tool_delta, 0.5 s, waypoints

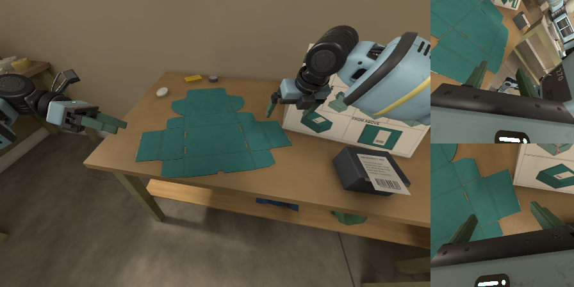R 230 310 411, 0 95 31, 100 0 0, 110. L -264 287 321, 90 42 -5, 20 -51 -84, 60. Base. Head 0 48. Camera 438, 0 74 67, 100 0 0

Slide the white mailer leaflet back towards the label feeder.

R500500500500500500500 L500500500500500500500 B525490448
